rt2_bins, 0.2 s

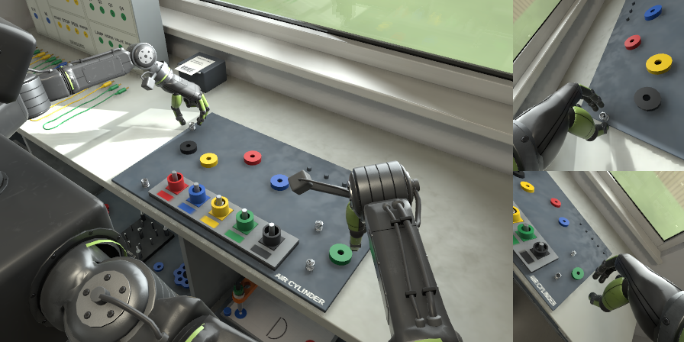R 409 -320 158, -1 -1 -100, 94 34 -2, 27, tips 15 26 124, 24 68 125, 6 68 125, -10 41 66, -21 39 60. L 619 292 39, -1 0 -100, -71 70 1, 30, tips 15 -24 124, 24 -69 125, 7 -70 125, -10 -40 66, -21 -39 60. Base. Camera -62 -485 709, 59 48 -65, 61 -79 -2

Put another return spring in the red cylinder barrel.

0 128 128 128 128 128 128 183 128 128 128 128 128 128 128 128 128 128 128 128 128 128 128 128 128 124 128 128 128 174 128 128 128 128 128 128 128 128 128 128 128 128 128 128 128 128 128 128
